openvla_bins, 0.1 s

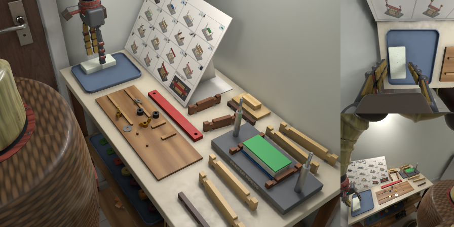R -255 -209 1271, 0 76 65, 55 55 -63, 66. Camera 732, 0 -75 -66

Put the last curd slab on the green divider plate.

128 131 131 128 128 128 128
